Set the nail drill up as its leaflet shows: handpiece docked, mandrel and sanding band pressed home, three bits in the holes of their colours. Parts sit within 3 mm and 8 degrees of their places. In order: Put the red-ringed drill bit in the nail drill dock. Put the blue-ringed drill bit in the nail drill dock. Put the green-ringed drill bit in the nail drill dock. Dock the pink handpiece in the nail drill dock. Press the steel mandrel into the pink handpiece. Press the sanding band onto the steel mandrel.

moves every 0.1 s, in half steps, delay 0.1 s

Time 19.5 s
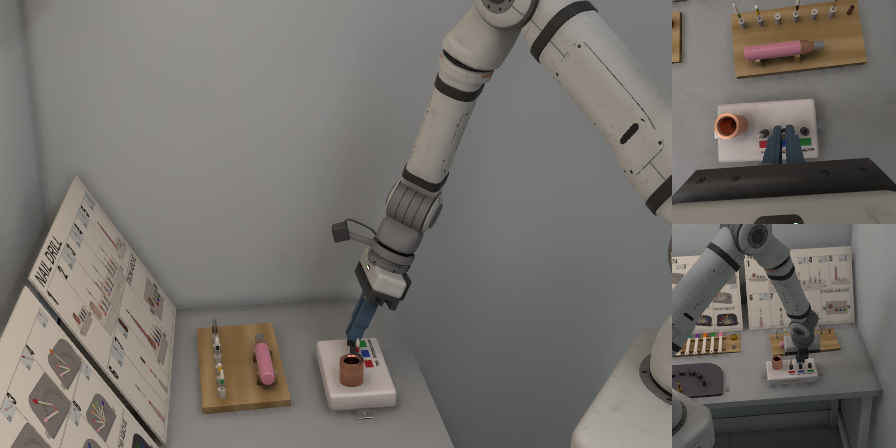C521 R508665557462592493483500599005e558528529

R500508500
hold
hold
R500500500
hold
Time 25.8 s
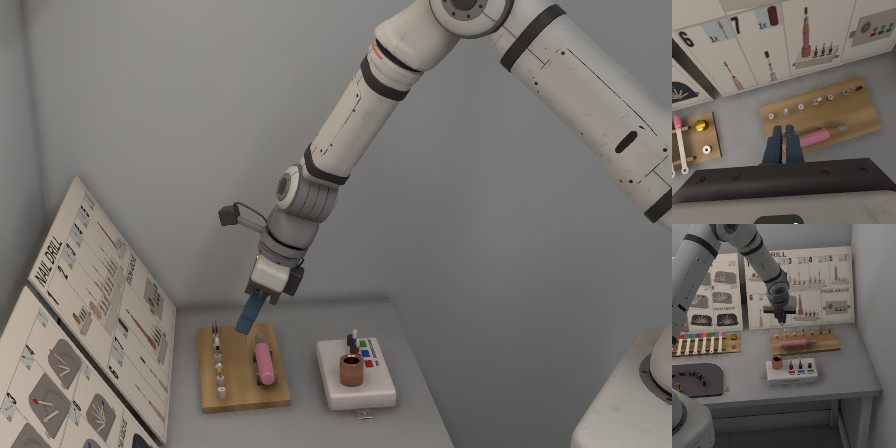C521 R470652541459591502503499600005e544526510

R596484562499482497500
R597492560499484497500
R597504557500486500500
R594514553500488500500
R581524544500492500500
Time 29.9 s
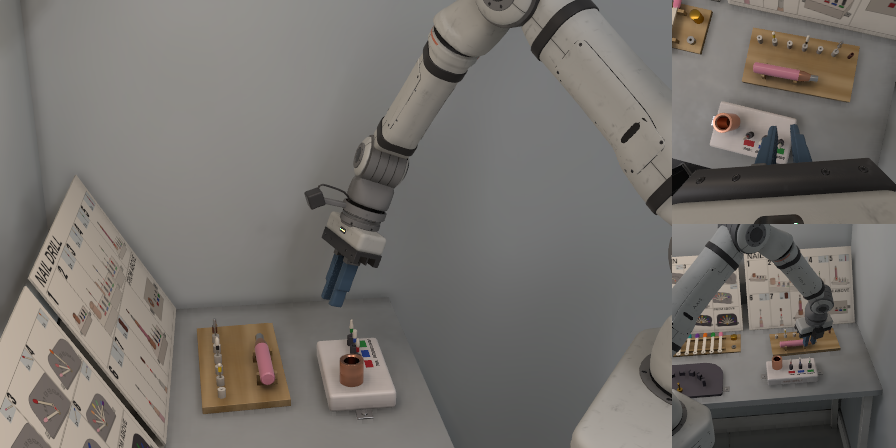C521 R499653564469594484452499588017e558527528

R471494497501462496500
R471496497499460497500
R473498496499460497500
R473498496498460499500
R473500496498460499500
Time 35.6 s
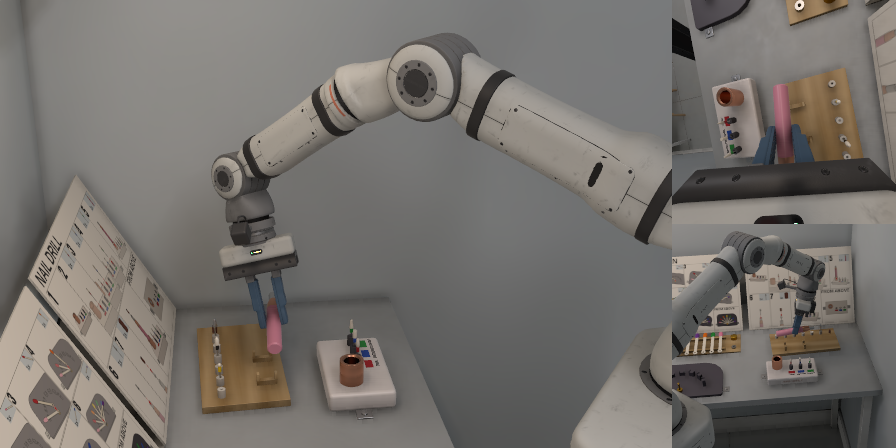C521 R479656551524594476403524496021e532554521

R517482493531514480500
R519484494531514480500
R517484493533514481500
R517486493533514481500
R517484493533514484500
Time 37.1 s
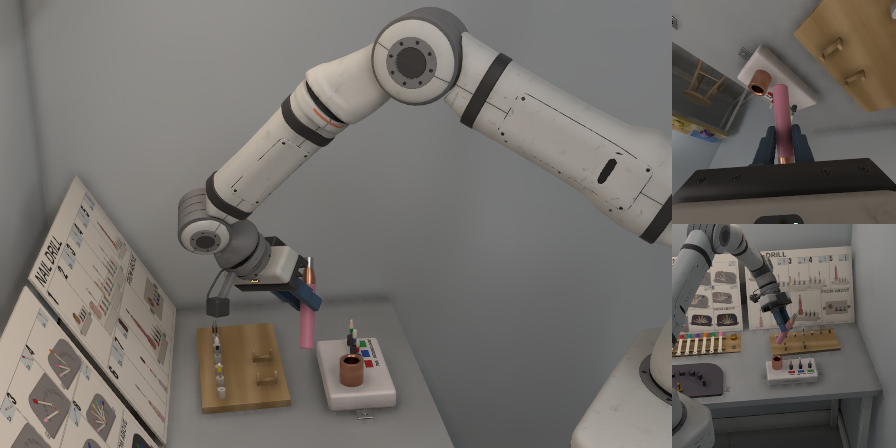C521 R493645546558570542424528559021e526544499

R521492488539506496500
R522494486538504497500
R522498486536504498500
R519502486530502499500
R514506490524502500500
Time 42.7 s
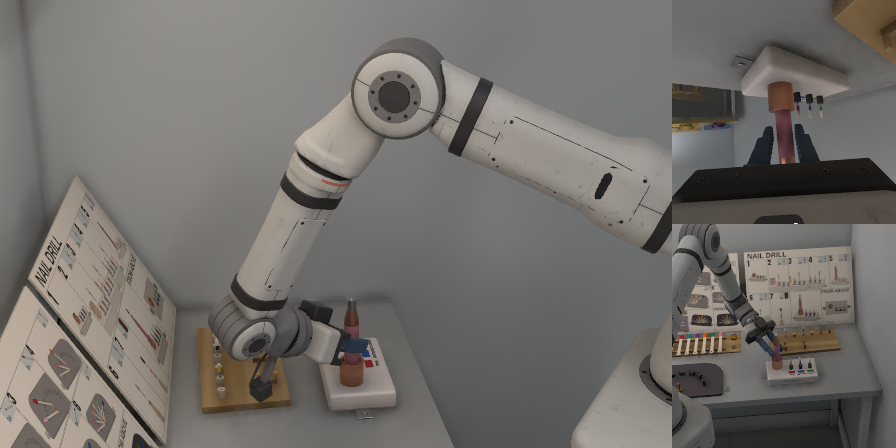C521 R509656539563544564428500570032e520551490

R484488481
R467476467501500503500
R458458466500500510500
R455444476499502519500
R461440500499504529500
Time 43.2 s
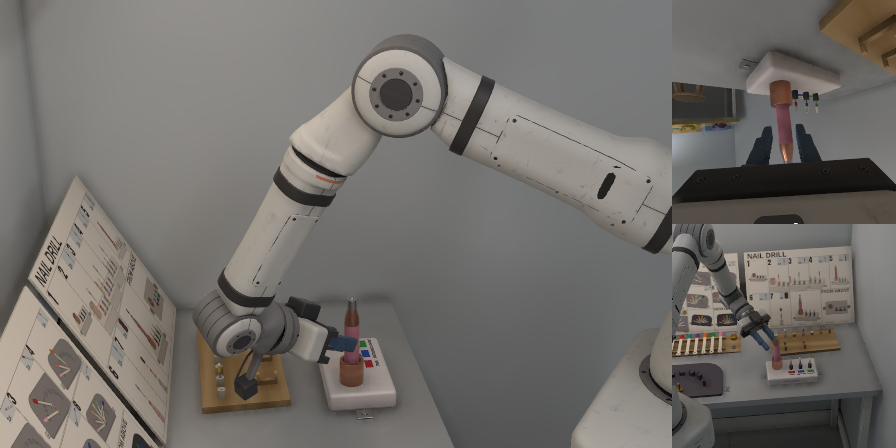C521 R503652534561546565428498570032e520548486

R466446518498508535500
R468458529497508539500
R464468534497510539500
R462480534495510538500
R461488536495510538500
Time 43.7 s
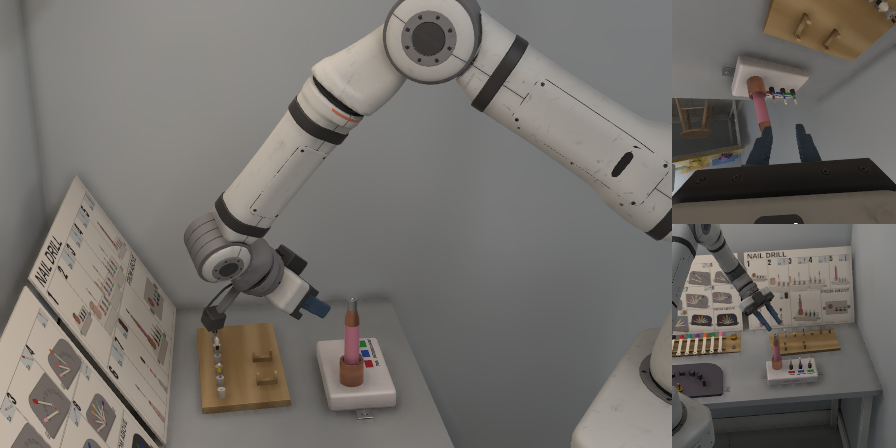C521 R494639538548564560436479574032e528535488

R461494536494512537500
R462498534494514537500
R462502534494512537500
R464504534492512536500
R464508534492514536500
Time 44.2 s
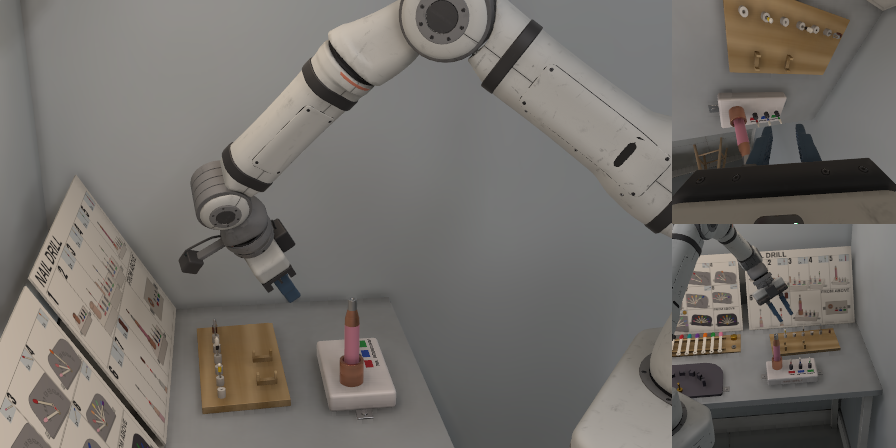C521 R484638546530580551455465582032e533531494

R463510533490516535500
R466514532490516535500
R466514532488514535500
R466514532488516535500
R464516534486516534500
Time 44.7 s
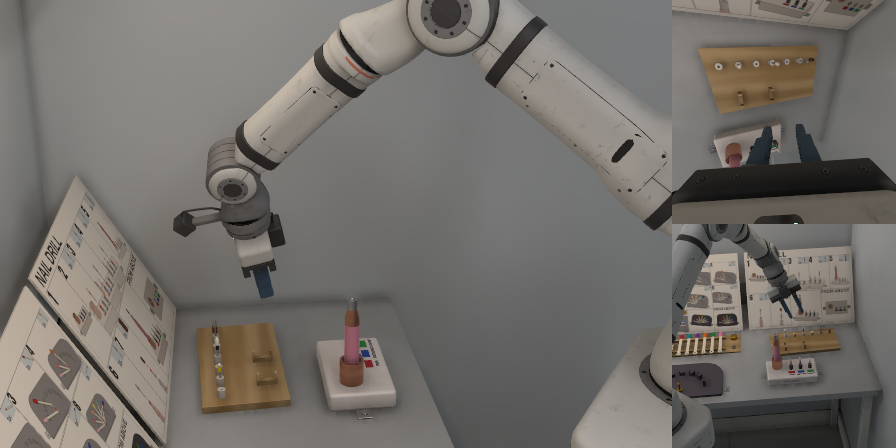C521 R474641555510591540478462590032e536531502

R466520532486516534500
R466520535484516533500
R466522532483516532500
R464524534483518532500
R466526535483518532500
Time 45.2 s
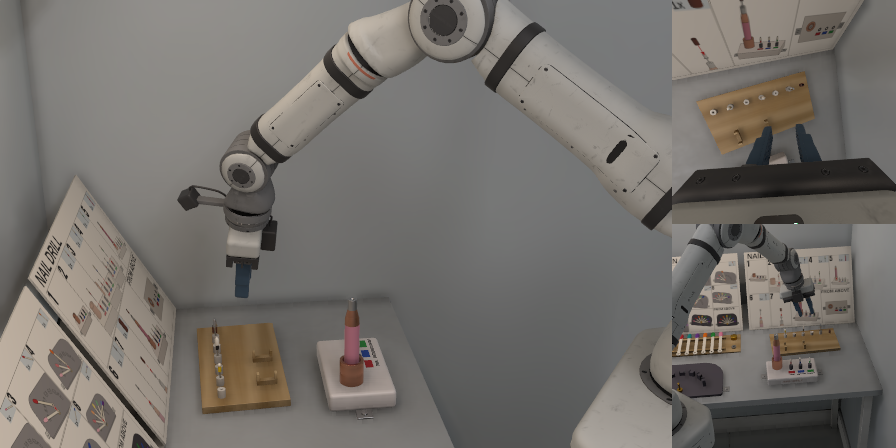C521 R465647563488595527502473596032e537535510

R465528537481516531500
R465532537481516528500
R465536537482516526500
R470536530484512523500
R478528524487508518500
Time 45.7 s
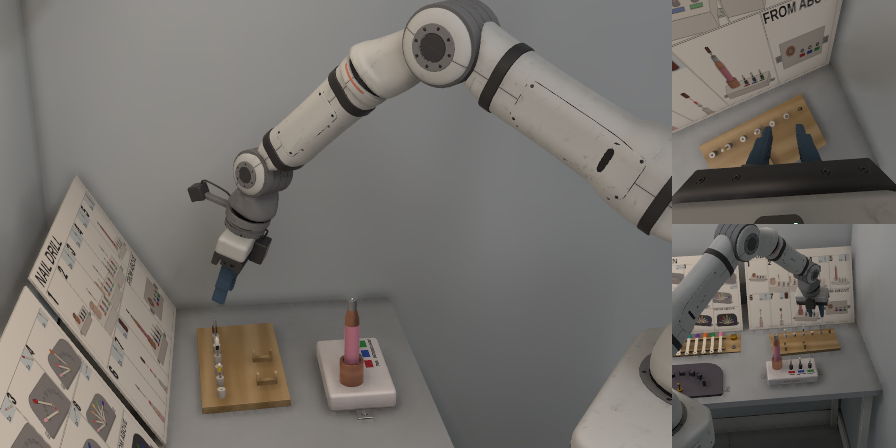C521 R455655572467593515522492597032e536545520

R489516512493504510500
hold
hold
hold
R500498500500500500486
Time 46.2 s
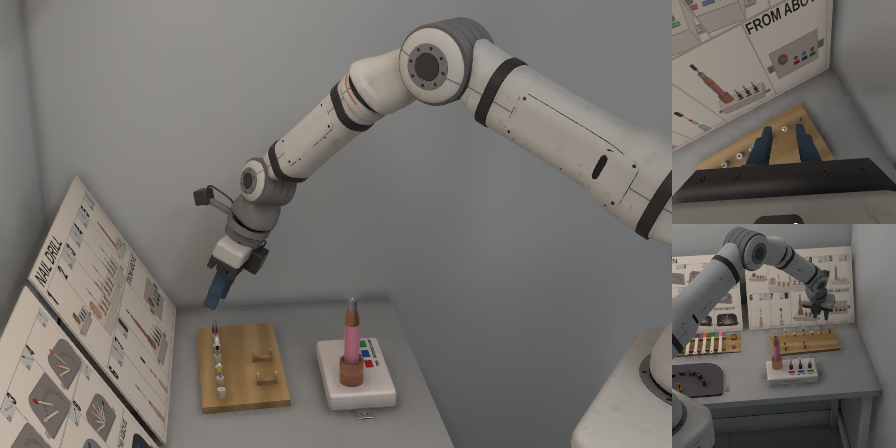C521 R453659575460591511526500596032e536550524

hold
hold
hold
hold
hold
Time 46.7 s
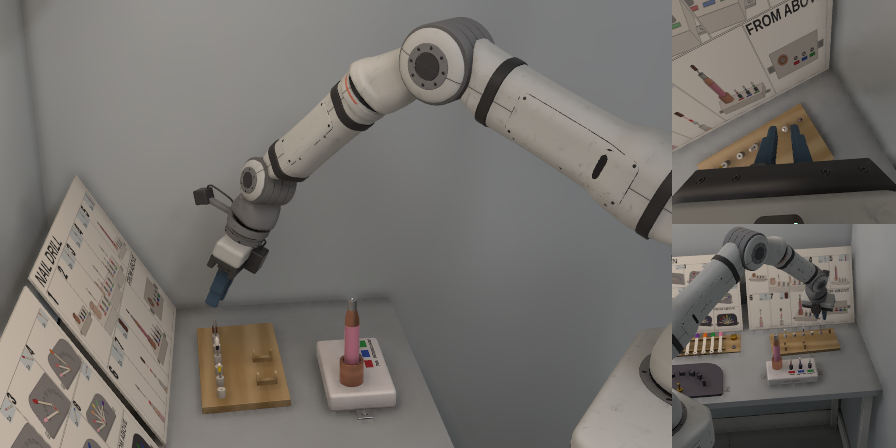C521 R452658575460591511526500596018e536550524

R498504499
R497518498
R496532499
R496536499
R497534501
R497526501
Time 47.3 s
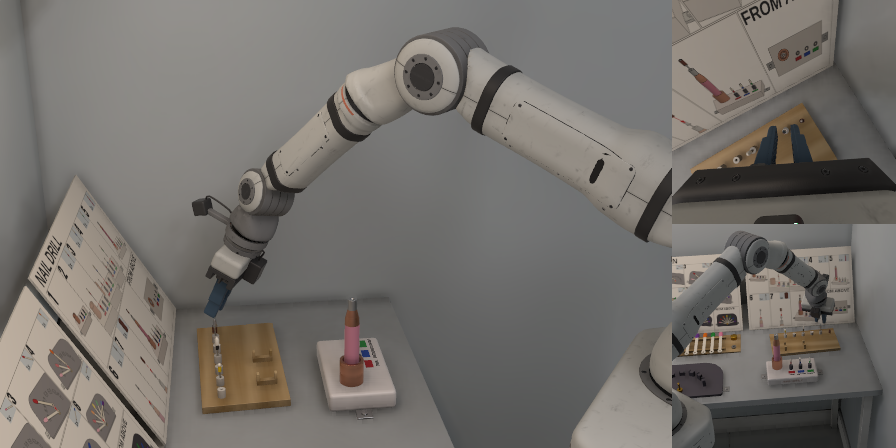C521 R452664575460591511526500596018e535554525

R500522500
R500512500
hold
hold
R503500499500500500482
hold
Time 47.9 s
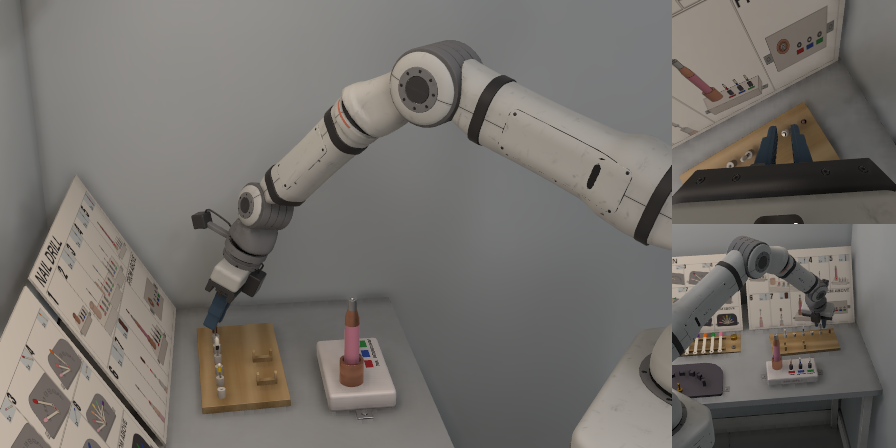C521 R451668575460591511526500596018e533557525

hold
hold
hold
hold
hold
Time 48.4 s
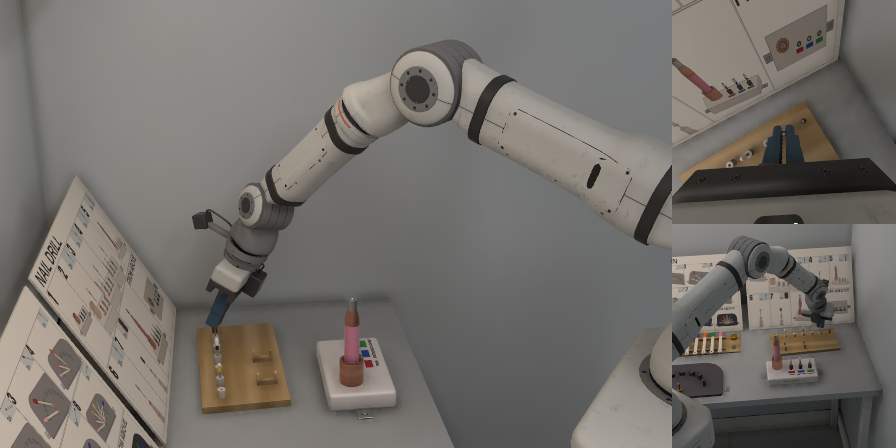C521 R452669575460591511526500596005e534557526

R500494500
R500486500
R500474500
R500464500
R500456500
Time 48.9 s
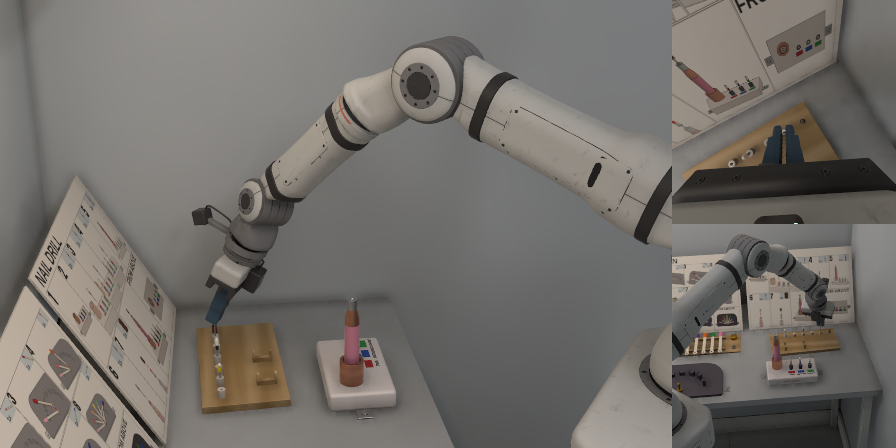C521 R451666575460591511526500596005e534555525

R500454500
R500464500
R501484498
hold
hold
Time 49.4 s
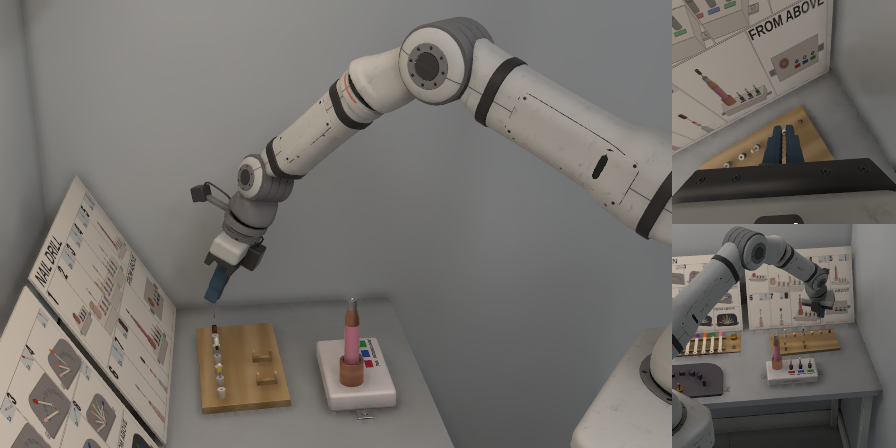C521 R451657575460591511526500596005e536550524

R503496499
R513482492
R529464483500498500500
R545446470500496500500
R557436464
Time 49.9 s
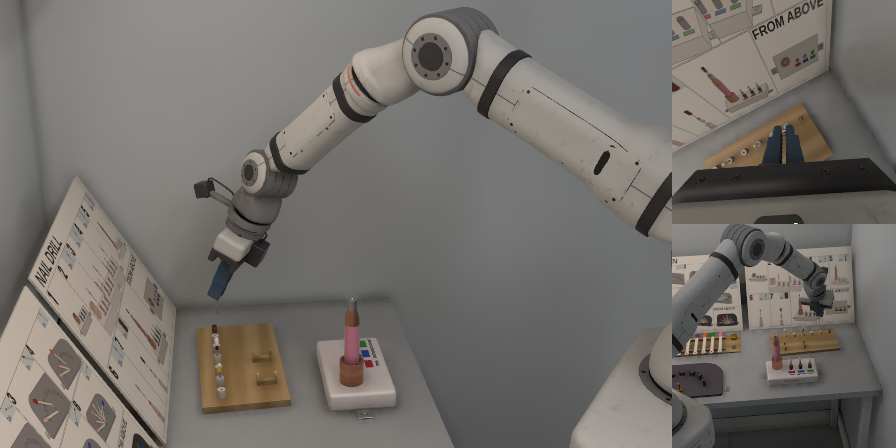C521 R454654574460591511526500597005e538545523

R565434460498494499500
R568436457499494497500
R571438454499494497500
R572440452498492499500
R575444452498492499500
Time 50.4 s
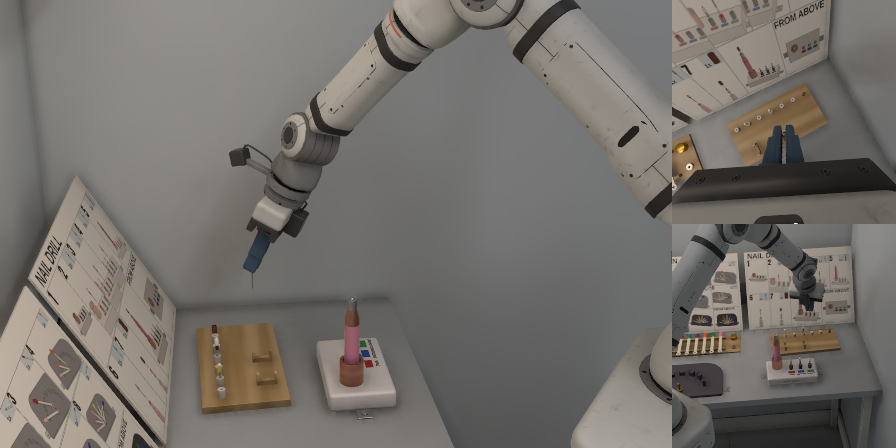C521 R471638564460591509522499598005e550524515

R577448451500494500500
R580454448500494500500
R581458447498492499500
R581466447499492497500
R584476446499494497500
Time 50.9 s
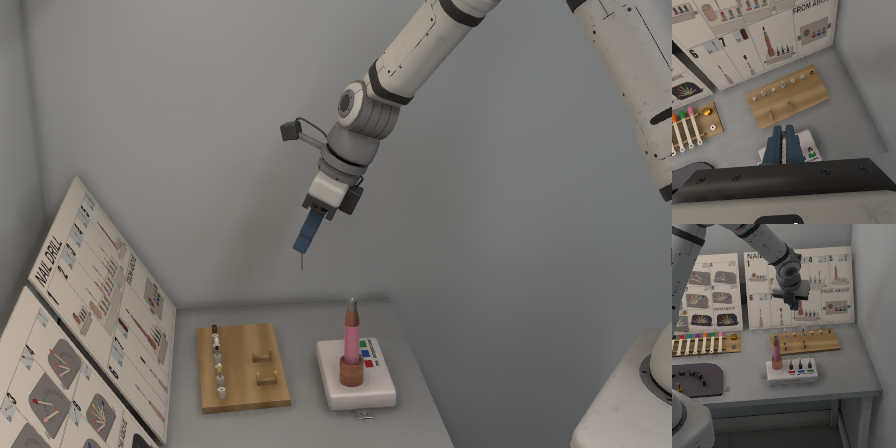C521 R491625551459591507516500599005e567507504

R582490445498496499500
R579502450500496500500
R562514460
R544518472
R523514484498498499500
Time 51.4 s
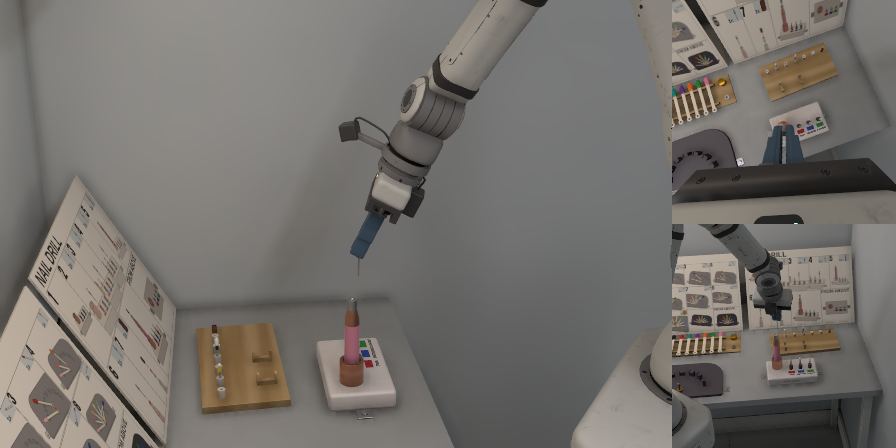C521 R511622538459591505512499599005e580498495

hold
hold
hold
R481508504
R464514507
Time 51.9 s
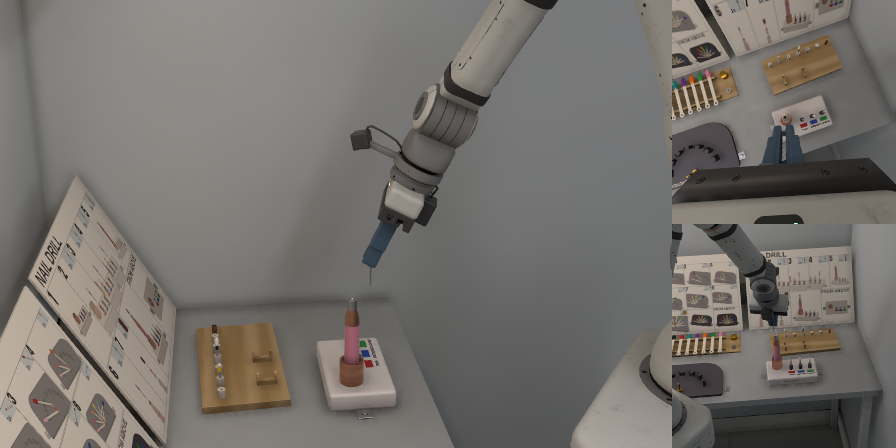C521 R514624536459591504511500599005e581498495

R464520507
R478520504
hold
hold
R500500500
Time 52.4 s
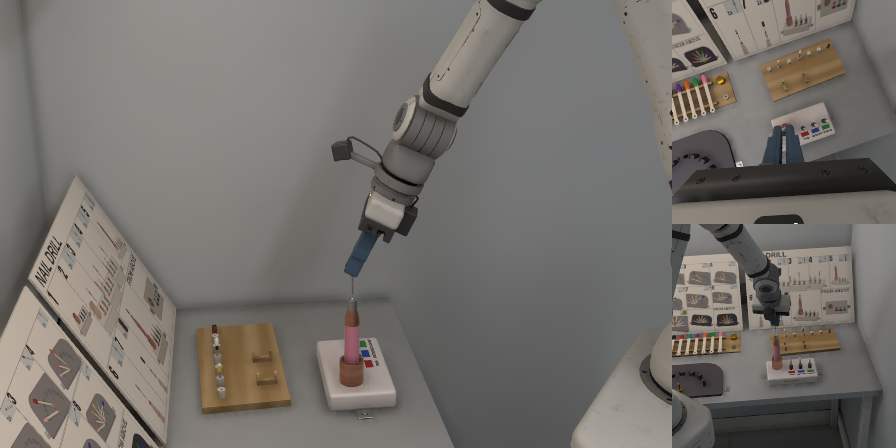C521 R507628537460591504511500599005e575501498

hold
hold
R500502500
R499506502
R499510502
R500512500
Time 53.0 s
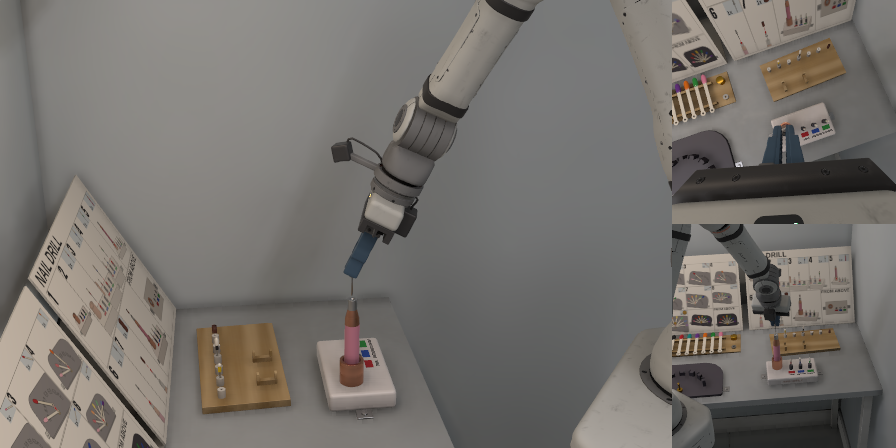C521 R507629538459591504511500599005e574501499

R501510498
R500510500
R500510500
R500510500
R500510500
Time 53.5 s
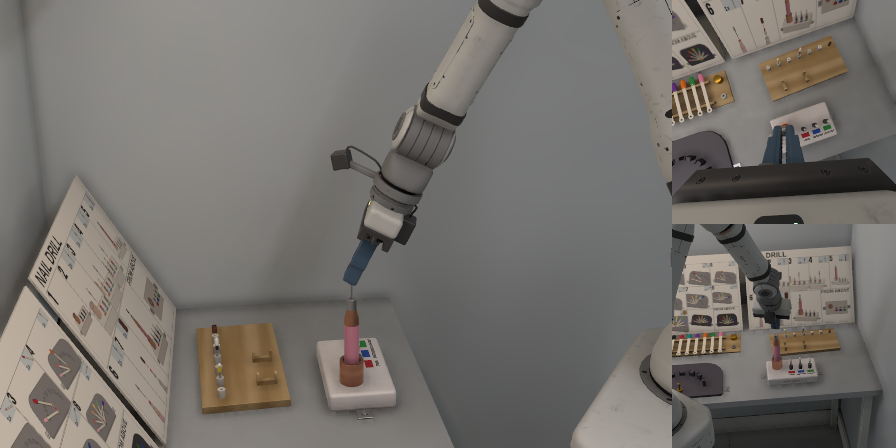C521 R507632538459591504511500599005e572503500

R500510500
R500510500
R500510500
R500512500
R500514500
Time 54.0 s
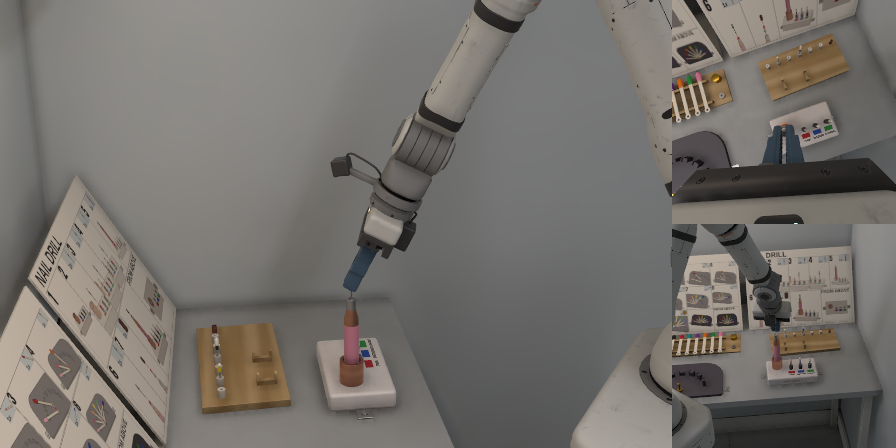C521 R507634538459591504511500599005e571504501

R500500500
hold
hold
hold
R500500500
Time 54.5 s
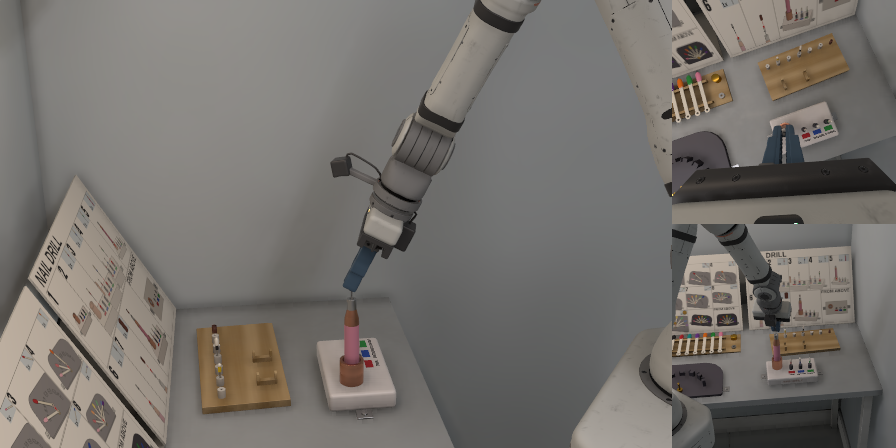C521 R507634538459591504511500599005e571504501

hold
hold
R500498500
R502494501
hold
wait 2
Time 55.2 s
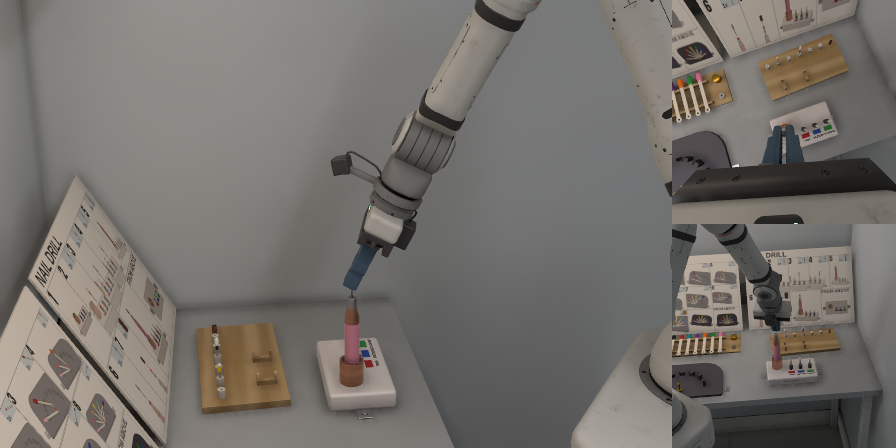C521 R507634538459591504511500599005e571503501

hold
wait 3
R500504500
R501506498
hold
hold
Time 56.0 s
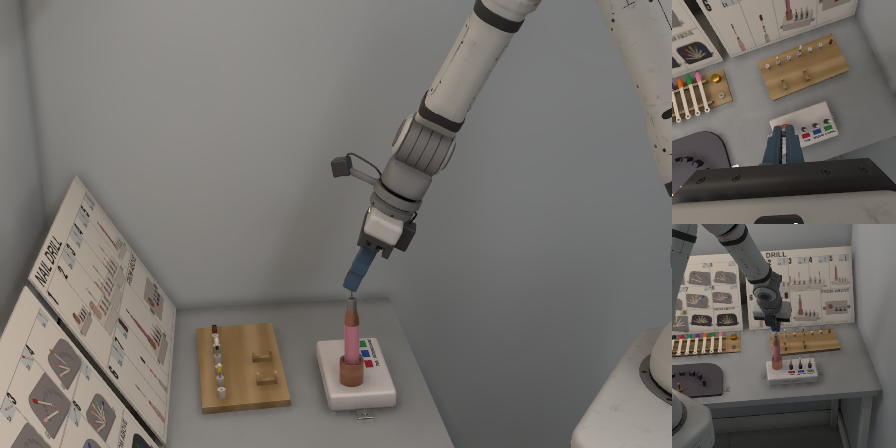C521 R507634538459591504511500599005e571504501

R500502500
hold
hold
R500502500500500500513
hold
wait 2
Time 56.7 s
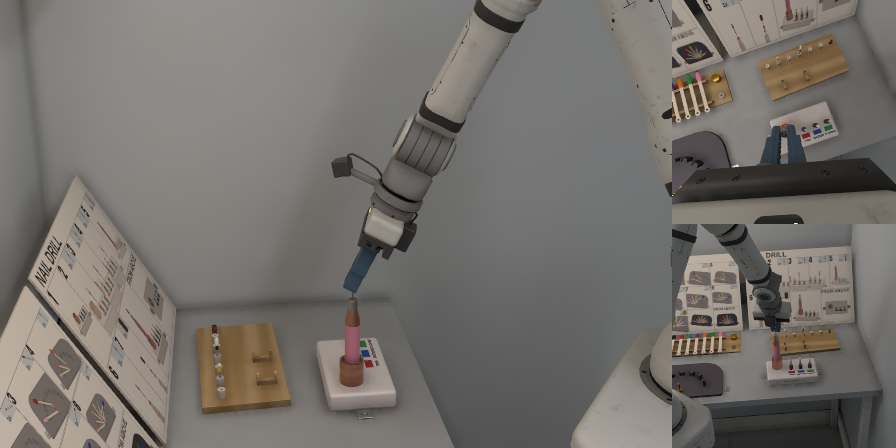C521 R507634538459591504511500599013e571504502

hold
hold
R500484500
R500458500
R488438511500502500500
R465432529
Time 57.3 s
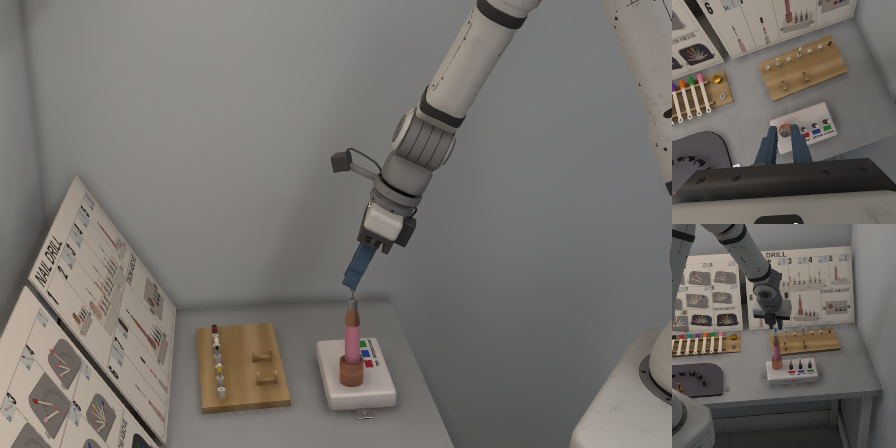C521 R507631538459591504511500599018e573502500

R440450551500504500500
R423480566500506500500
R418512570500506500500
R418534570500506500500
R422548567500508500500
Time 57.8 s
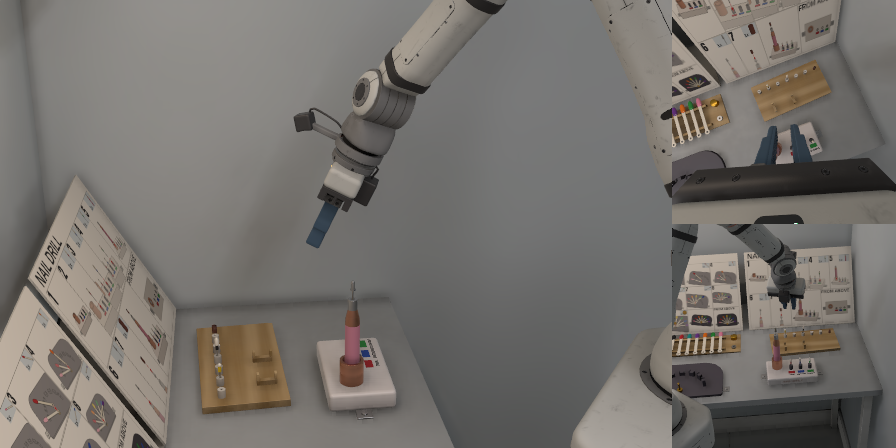C521 R492622550460591506515500599018e568506503

R426558565500508500500
R428564562501506503500
R429570560501506503500
R433574558502508501500
R437578556502508501500
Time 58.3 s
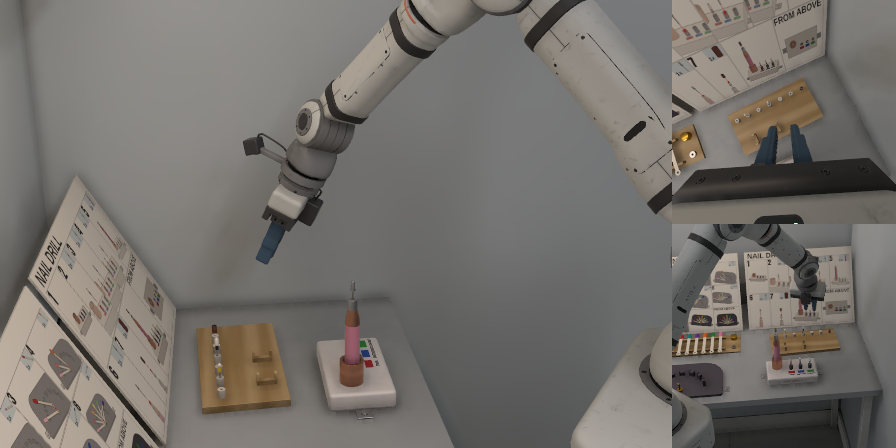C521 R472637567460591508520500598018e551524517

R439580553
R442578552501504503500
R449572545501504503500
R460558533502504501500
R475538519
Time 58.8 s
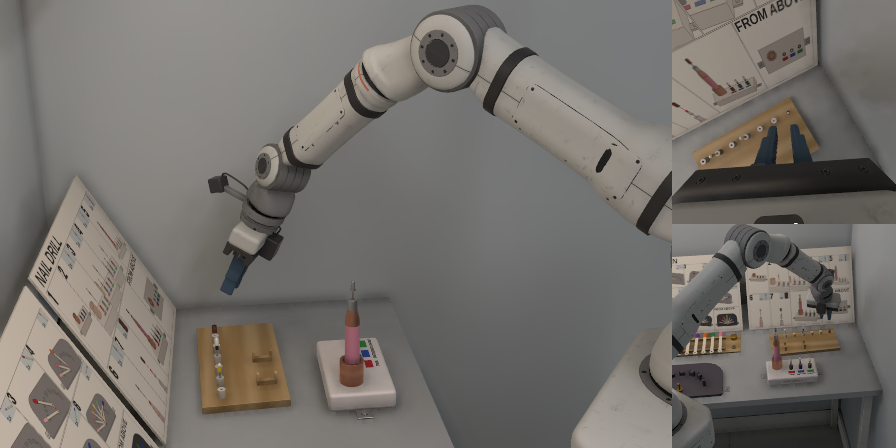C521 R457657580461591510525500597018e539549527

R487516508
R498504503
hold
R501500498
R494508501
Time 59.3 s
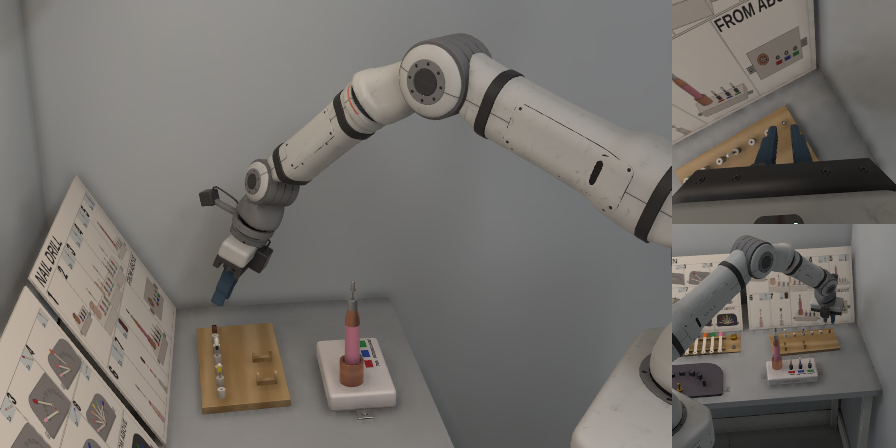C521 R454662583461591511526500596018e537556528

R486524503
R482538505
R482542505
R488538504
R494532501
